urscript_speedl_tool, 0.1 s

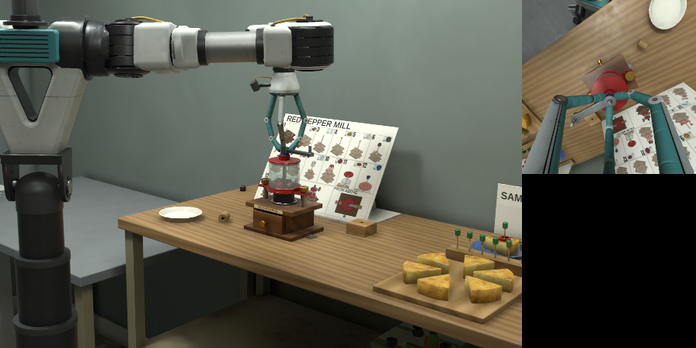R 67 339 1861, 3 100 -1, 21 1 98, 18, tips 0 -13 198, 14 9 199, -13 9 199. Base. Camera 566, 0 21 98, 100 -1 0

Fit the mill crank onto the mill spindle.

speedl(in_tool([-0.003, 0.000, -0.018, 0.00, 0.00, 0.00]), a=5)
rq_move(228)
set_thumb([0.000, 0.000, 0.000])
set_index([0.000, 0.000, 0.000])
set_middle([0.000, 0.000, 0.000])
set_base([0.000, 0.000, 0.00])
